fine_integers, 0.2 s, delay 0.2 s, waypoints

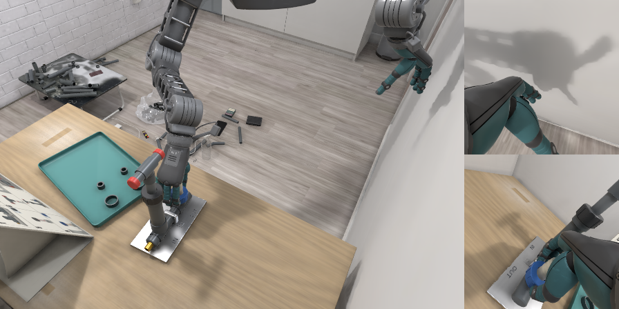R 541 -455 75, -1 0 -100, 82 -57 0, 40, tips 15 19 124, 24 73 125, 7 74 125, -10 43 56. L 556 129 317, -3 -6 -100, -8 -100 6, 96, tips 15 12 123, 21 -106 124, 4 -106 125, -13 -107 122. Base. Camera 1078 -514 766, -66 25 -71, 31 95 5
54128,-45483,7534,27825,14566,-110,3983,1497,1870,12431,2372,7334,12486,657,7373,12480,-1002,4256,5561,55633,12896,31656,30808,-1214,-361,9600,1504,1199,12309,2111,-10567,12423,396,-10620,12530,-1255,-10689,12155,0,0,0

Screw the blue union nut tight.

54043,-45676,7525,29640,10135,-90,2595,1702,4076,11933,2257,6461,12316,606,6281,12178,-1000,4259,5553,55711,12842,31651,30798,-1214,-361,9600,1503,1198,12309,2111,-10566,12423,396,-10620,12530,-1255,-10689,12155,11,-17,7
